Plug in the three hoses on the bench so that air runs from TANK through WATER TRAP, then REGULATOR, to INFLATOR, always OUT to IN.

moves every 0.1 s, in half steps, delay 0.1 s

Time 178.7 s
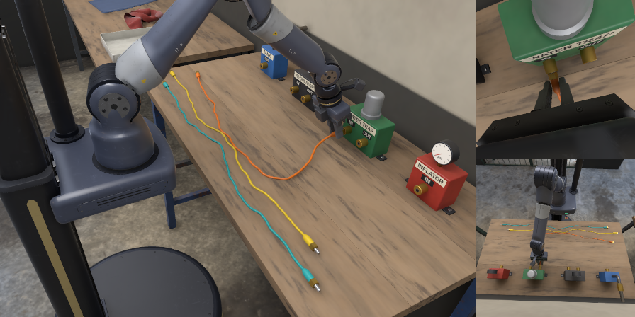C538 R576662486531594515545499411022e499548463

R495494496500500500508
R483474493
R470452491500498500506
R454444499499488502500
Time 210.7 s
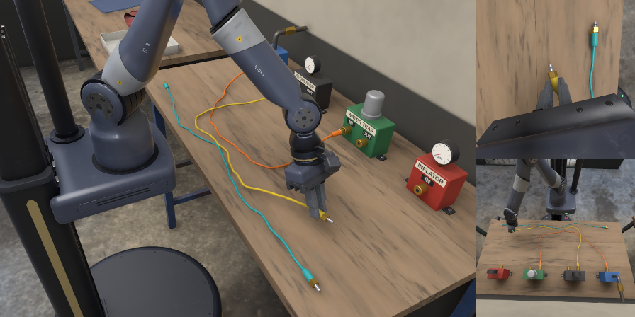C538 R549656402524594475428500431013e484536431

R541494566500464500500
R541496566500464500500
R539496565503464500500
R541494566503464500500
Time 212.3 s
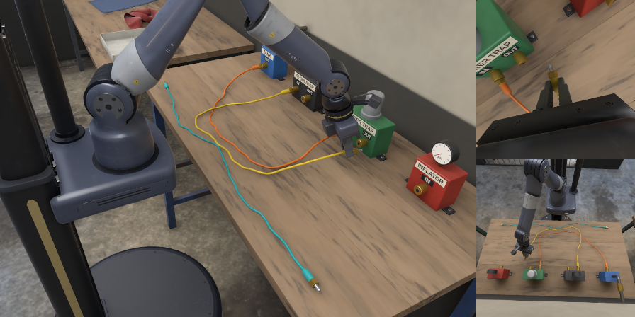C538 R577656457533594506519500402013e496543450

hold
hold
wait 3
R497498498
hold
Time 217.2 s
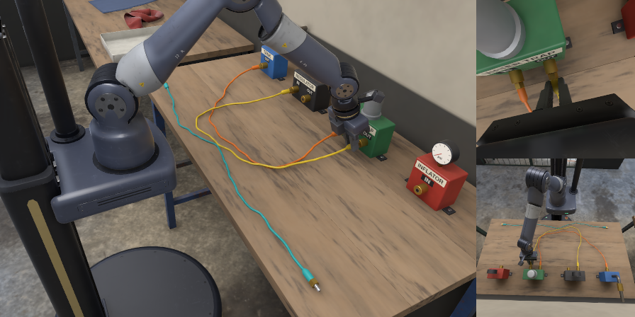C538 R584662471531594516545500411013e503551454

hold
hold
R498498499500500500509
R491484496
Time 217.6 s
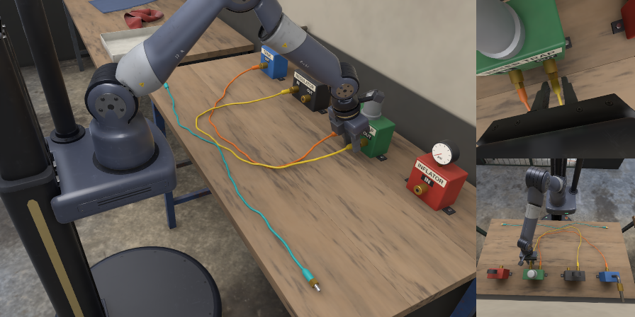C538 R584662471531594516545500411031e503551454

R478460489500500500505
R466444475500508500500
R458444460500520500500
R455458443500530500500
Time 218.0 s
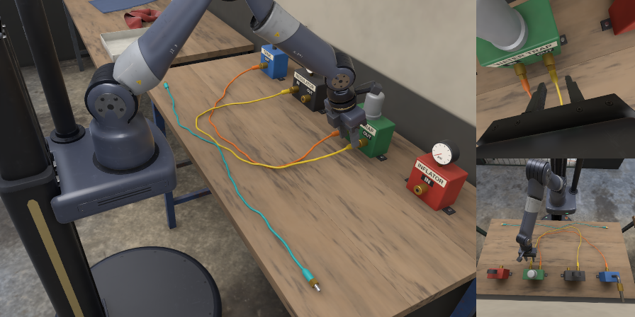C538 R579653467532594514541500409040e498545453

R456472434500536500500
R461484425500538500500
R462494419500538500500
R463502412500538500500
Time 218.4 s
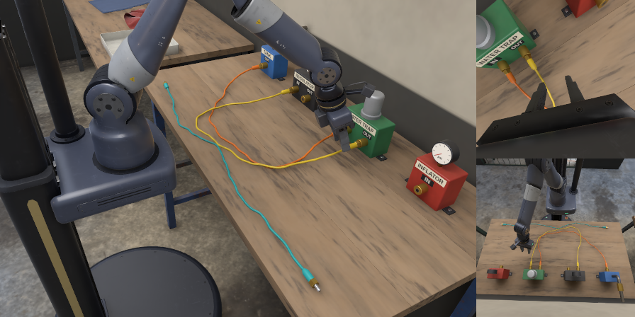C538 R570648453535594505516500401040e488537449

R465504405500540500500
R466504407500538500500
R467504405500538500500
R466506404499538502500
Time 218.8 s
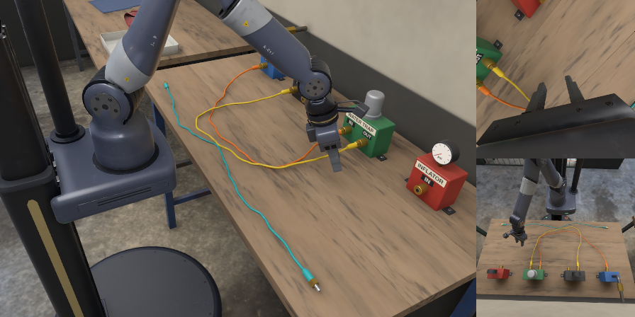C538 R563649433535594496487500401040e484534442

R465506405499538502500
R468504408500538500500
R468504408500538500500
R466506404498540499500
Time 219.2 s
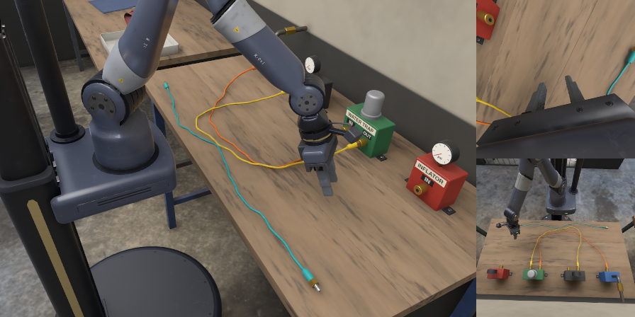C538 R556650412532594486459500409040e482533435

R466506407498538499500
R466506407500538500500
R465506405499538502500
R467508409499538502500
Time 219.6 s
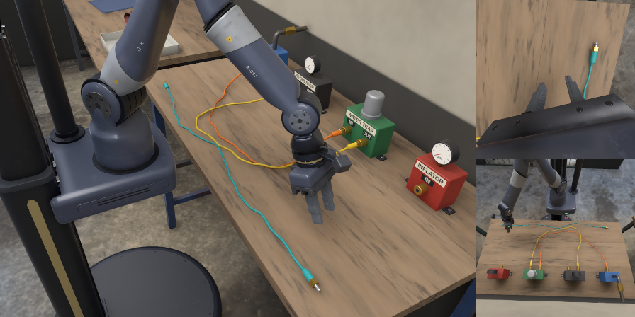C538 R549652392527594478435500424040e481534428

R465514411500538500500
R471520420500536500500
R475528432500532500500
R482526450498524499500
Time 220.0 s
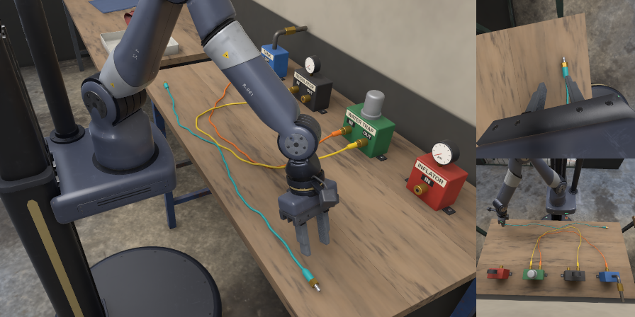C538 R542656374519594471416500445040e482537420

R486522468497516500500
R494512484499510502500
R497504493
hold
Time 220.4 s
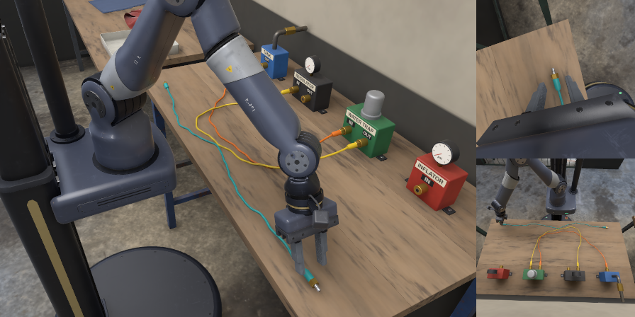C538 R540660367515594469411500455040e484541415

hold
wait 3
R500500503
hold
hold
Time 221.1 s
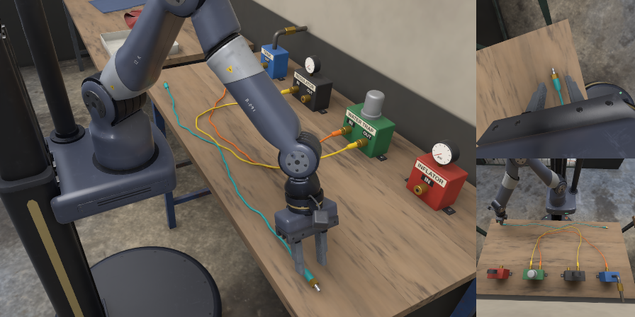C538 R540660368515594469411499455040e484541415

R499502502500500500497
R498516503
R498530506501500498496
R498536506
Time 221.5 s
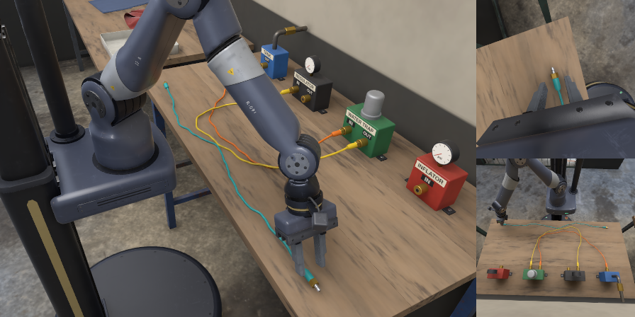C538 R540663368515594469411500455033e485542415

R498534506
R498528506
R499518504
R499508502
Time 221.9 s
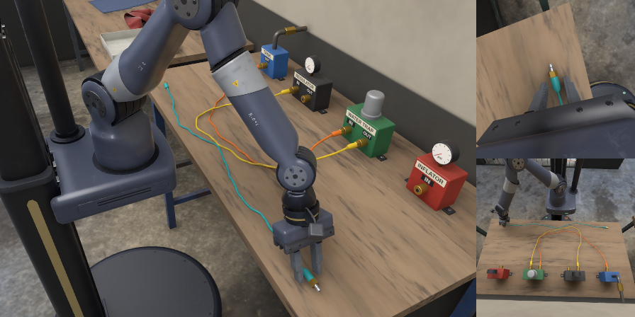C538 R540669369516594469411500455033e489545413

hold
R499504502
R499504502500502500467
hold
R500504503501500498500
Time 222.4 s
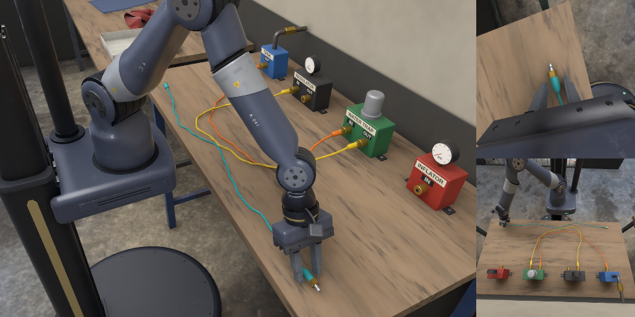C538 R540669369515594469411500455029e489546413

hold
R502504501
hold
R503490502500496500500
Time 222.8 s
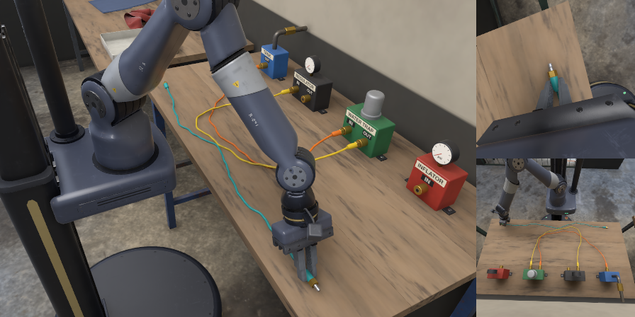C538 R540669369516594469411500455013e489545413

R510466507500490500500
R519442514500482500500
R534434525500472500500
R548446532500466500500
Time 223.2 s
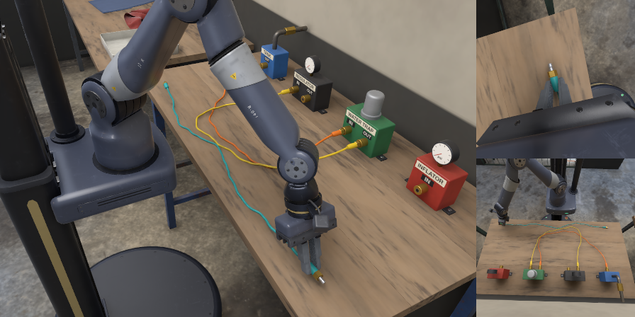C538 R542663371518594470414500449013e486542415

R561470539500464500500
R567490544500462500500
R569496545500462500500
R568494546501462498500
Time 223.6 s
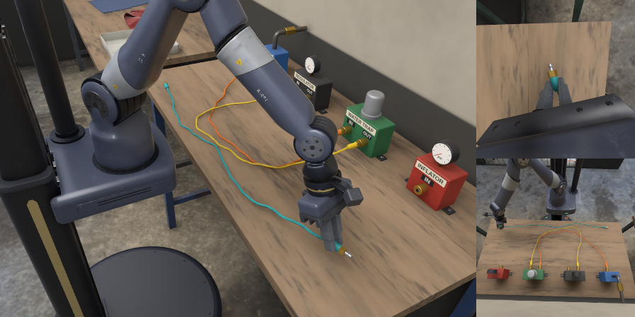C538 R554656379525594476431500428013e487541420

R566494545501464498500
R569494545500464500500
R569496545500462500500
R567496543500462500500
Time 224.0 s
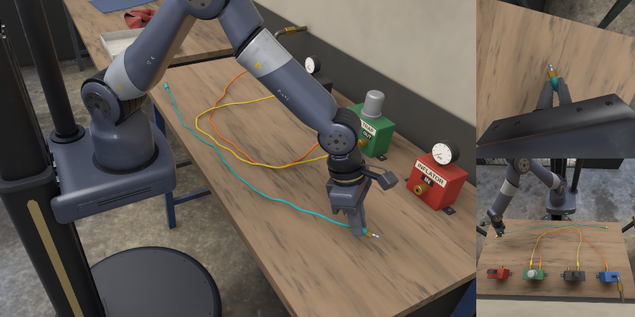C538 R569655388530594484453500412013e493544422

R566494545500464500500
R566494545501464498500
R566496545500462497500
R563500543498462499500
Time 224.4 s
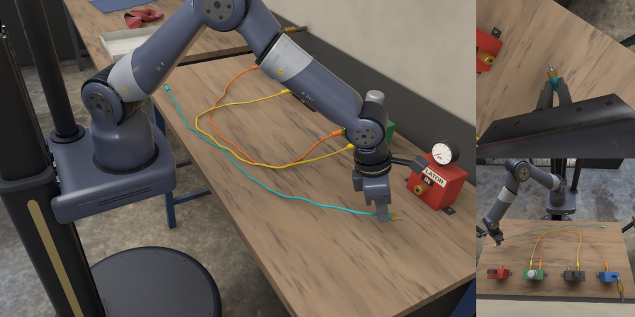C538 R584654398533594493479500402013e499550424

R554502541500464500500
R543504536500466500500
R532506531501470498500
R522508524501476498500
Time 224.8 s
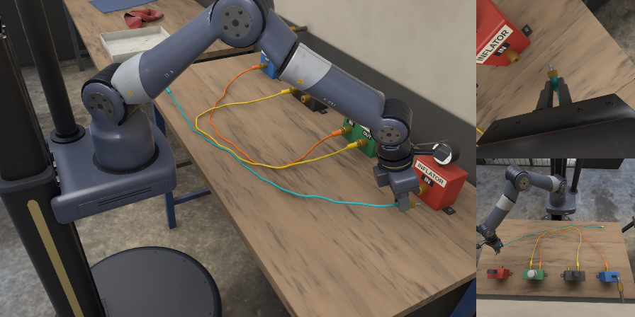C538 R597655407534594502507500400013e506558426

R514506515500484500500
R507502507500490500500
R500500503
hold
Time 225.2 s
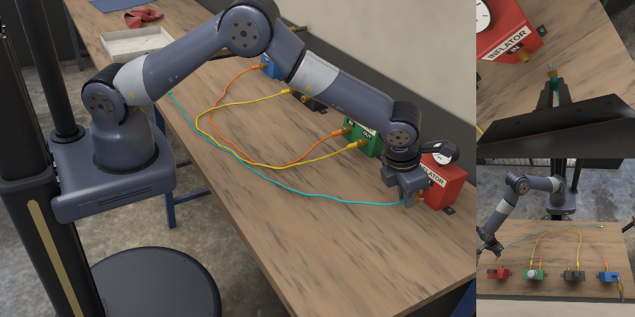C538 R601656411534594508520501402013e509562426

hold
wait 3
R498496499
hold
hold
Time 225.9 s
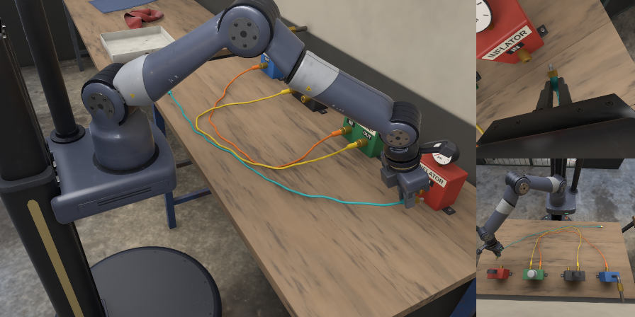C538 R601656411534594508521501402013e509562426

hold
R497500508500494500500
R497504515498486499500
R495508524498480499500
R495508528500476500500
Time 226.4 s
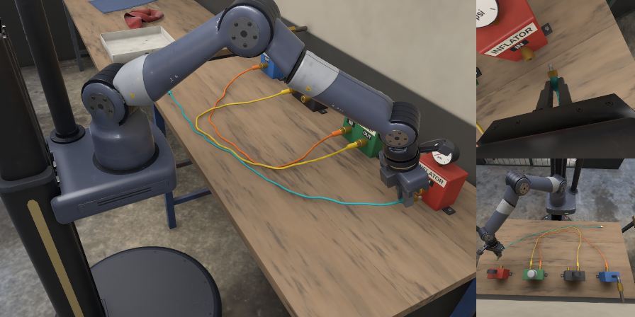C538 R600657413534594510527500404013e509562426

R496510529499476502500
R499510526499480502500
R506512522500484500500
R513514517
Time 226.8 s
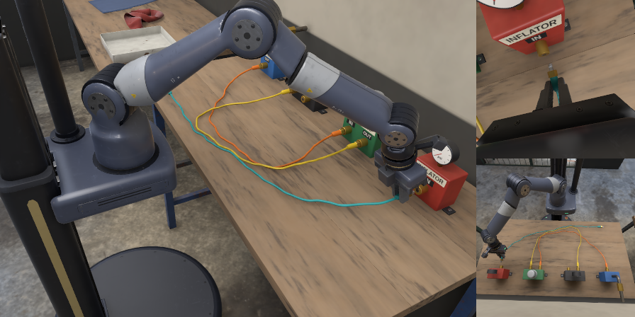C538 R600660419531594514543500409013e510563428

R512510511500496500500
R510500507
R510498507
R511496508
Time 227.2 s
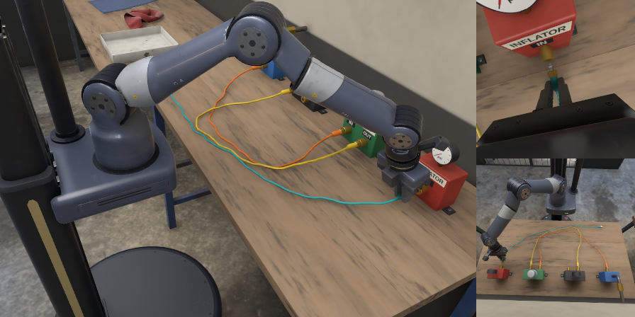C538 R603661421530594515545500411013e512567428

R516498509
R517498510
R521498512501500496500
R527498514
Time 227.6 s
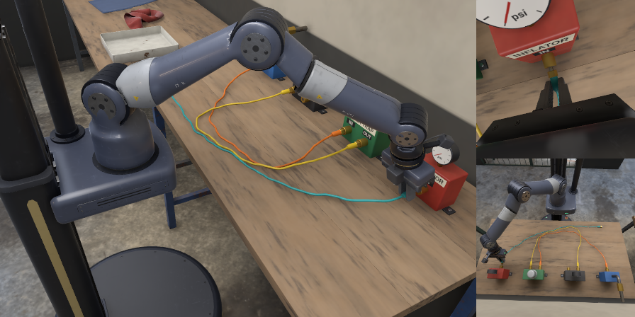C538 R606661422530594515545500411013e514569429

R534498517502500494500
R539498521503500492500
R533496519
R525496513
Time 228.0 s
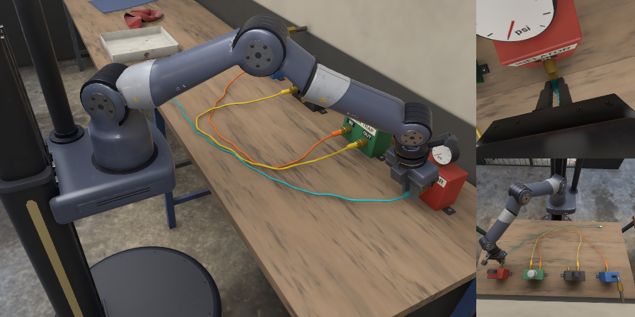C538 R608662423529594515545500411014e515573430

R513496507500500493500
R499496502501500496500
R494496498
R491496499
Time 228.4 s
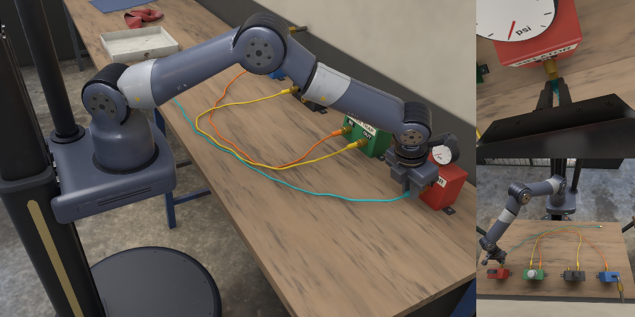C538 R608662423530594515545500411013e515572430

R491496499
hold
hold
R496496499500500500500 B500500500
R496496499
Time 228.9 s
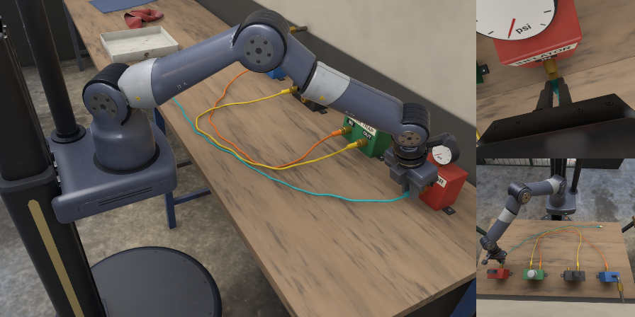C538 R608662423531594515545500411013e515571430

hold
hold
R497498500
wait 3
R497498500500500500513
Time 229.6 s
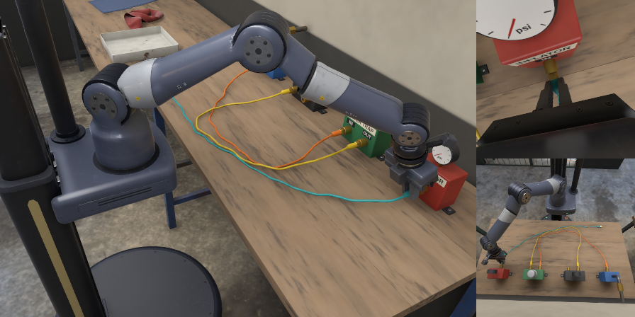C538 R608662423531594515545499411013e515571430

hold
hold
hold
R496492499500500500508
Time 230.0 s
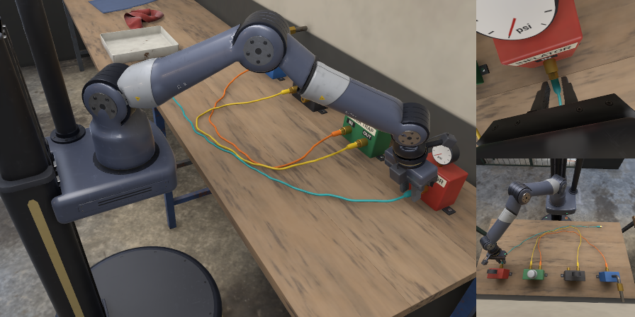C538 R608662423531594515545500411026e515571430

R485472494
R470452491500496500506
R455444497500486500500
R441448509500476500500
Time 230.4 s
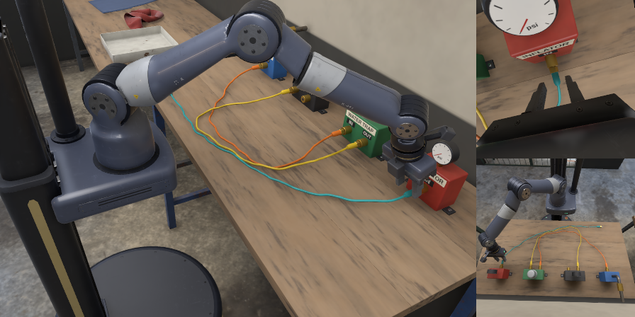C538 R604655422531594516547500412040e512566429

R428462527500468500500
R421476541500464500500
R417488556500468500500
R416496565499474502500
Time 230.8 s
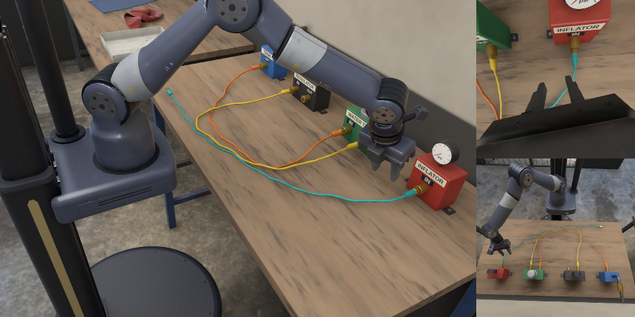C538 R589648429527594522566499425040e503552431

R417500571499478502500
R417500574502480501500
R417502574502482501500
R417502574500480500500
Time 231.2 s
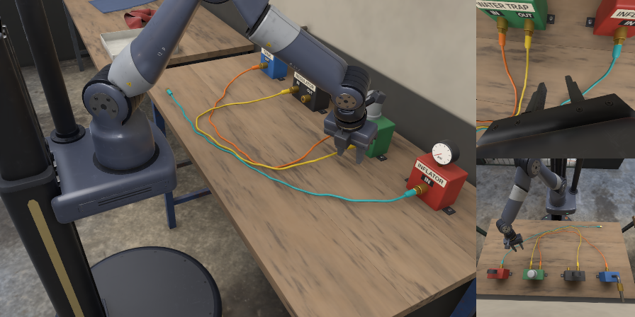C538 R571648444522594526577499436040e494542437

R419502572500480500500
R419502572500482503500
R420502573500482503500
R420502573500480500500
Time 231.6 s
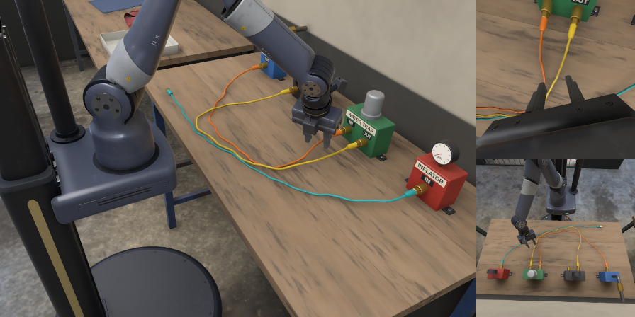C538 R553649460518594529585500448040e485534444

R419502572500480500500
R419502572502482501500
R419502572502482501500
R420502570500482500500
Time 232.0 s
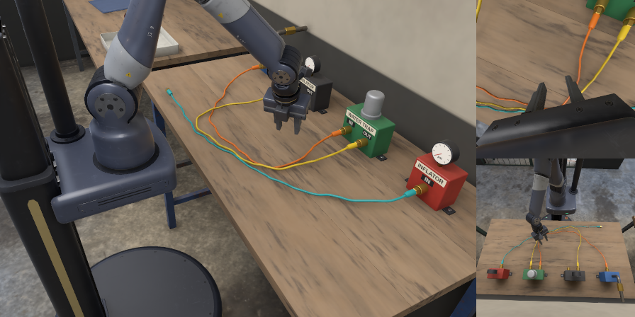C538 R536650475514594531592500460040e477529451

R419502572500480500500
R419502575502480501500
R420502573502480501500
R419502572502480501500
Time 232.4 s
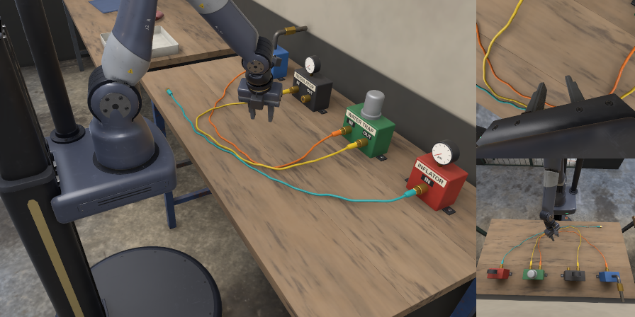C538 R518650491509594533597499474040e469526457

R420500570502482501500
R420500573500482500500
R420502573500482500500
R417502574502480501500
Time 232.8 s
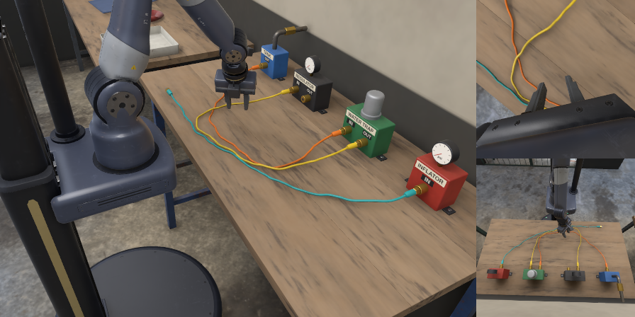C538 R501651507505594533599499488040e461524463

R419502572502480501500
R419502572502480501500
R421502571502482501500
R419500575502482501500
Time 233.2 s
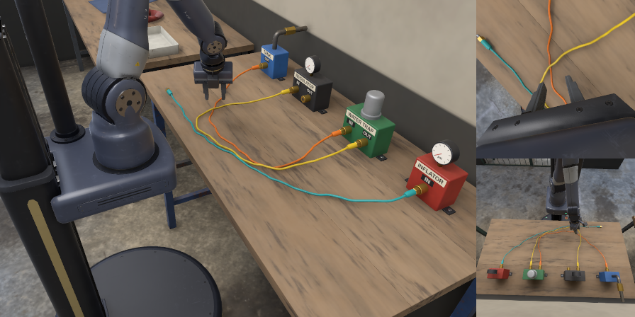C538 R483652522500594534600499502040e456524469

R420500573502482501500
R421502571502480501500
R419502572502480501500
R420502573502482501500
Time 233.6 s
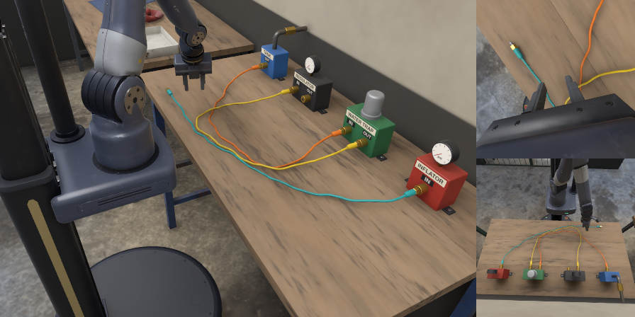C538 R466653538495594534599499517040e450525477

R421508571502478501500
R425514569502476501500
R435522559502476501500
R446528547499476502500
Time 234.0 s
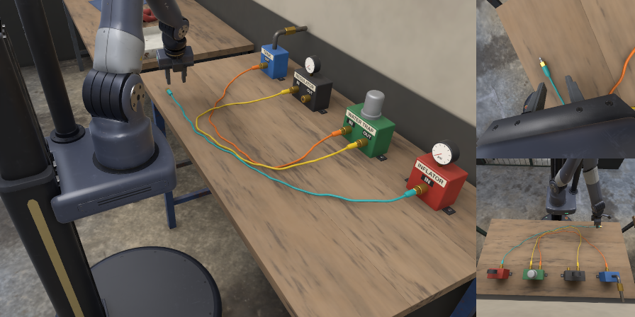C538 R449655553490594533595499532040e445528487

R465524531499480502500
R479516519502486501500
R490508507
R499502502
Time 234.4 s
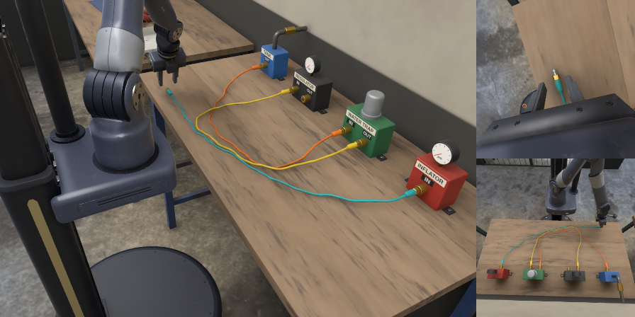C538 R442660559485594531590500544040e443533496

hold
R501498498500500500500
hold
hold
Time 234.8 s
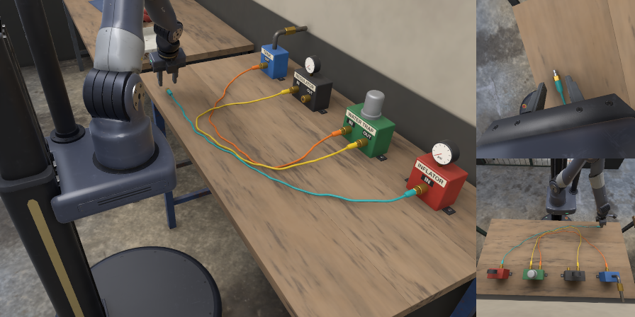C538 R442660559485594531590500545040e443534497

hold
hold
R502500497
hold
R502500497
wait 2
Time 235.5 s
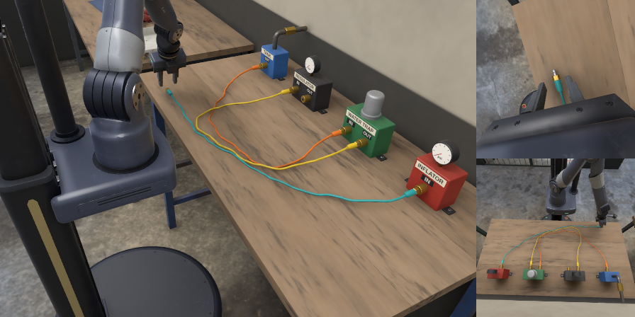C538 R442660559485594531590500545040e443534497

R501500498500500500497
R503514492500498500500
R507528487500496500497
R505538489500496500500
R505536494
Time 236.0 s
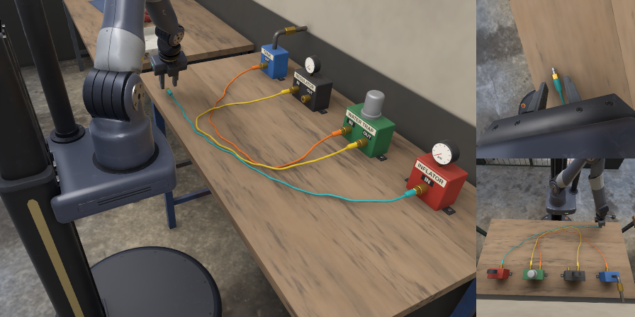C538 R443663558484594530589500546034e444535498

R502528494500498500500
R501518496
R502508497
R501504498500500500497
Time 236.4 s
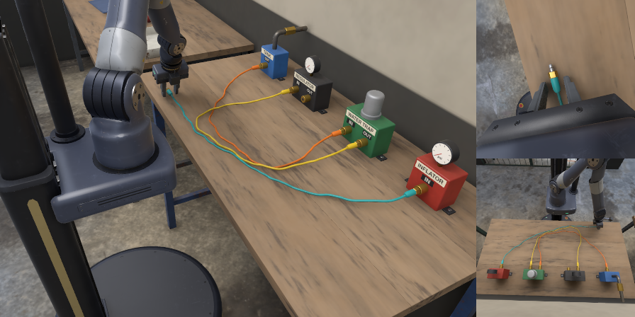C538 R444669557484594530588500547034e446538503

hold
R503504500501500498469
hold
hold
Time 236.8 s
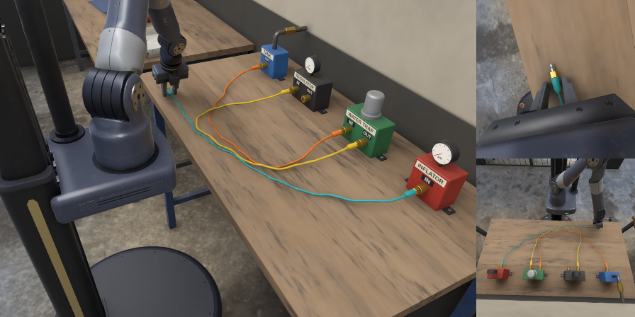C538 R443669557483594530588501547024e446538503

hold
hold
R506490499501504498500
R512464497500510500500
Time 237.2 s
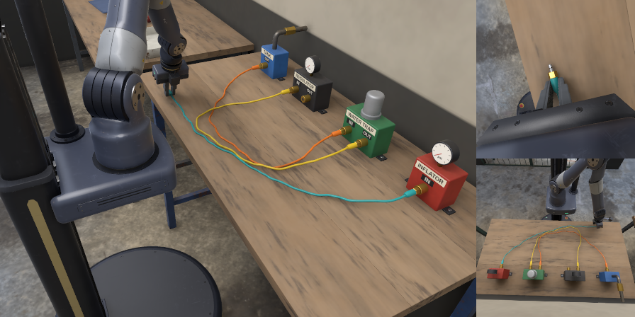C538 R443669557483594530588500547013e446538503

R532440493500516500500
R557432489500524500500
R584446486500530500500
R599472485500532500500
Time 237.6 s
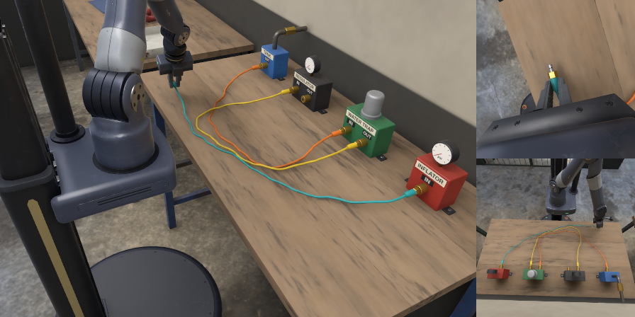C538 R450659556487594532593500536013e447532494

R609488485500532500500
R611494484498532499500
R612494482500532497500
R613494483501532498500
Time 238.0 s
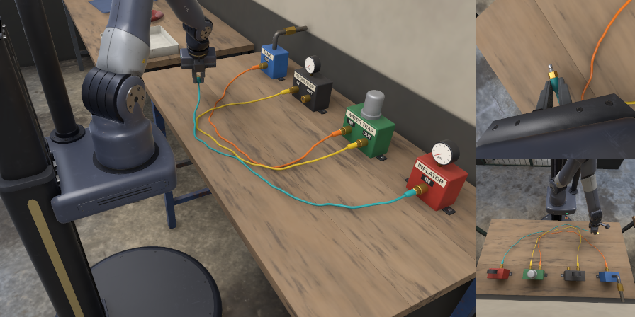C538 R473655553495594534599501513013e455531489

R613494480500532500500
R610494481500532500500
R611494484501532498500
R611492484500532497500
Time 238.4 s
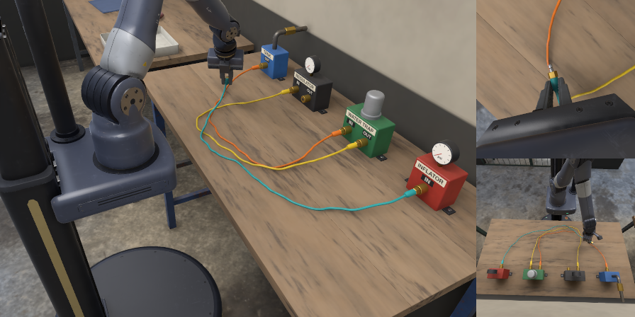C538 R497654550503594534599501489013e464533487

R608494480498532499500
R609498475500532500500
R601504469500532500500
R590506464501532498500
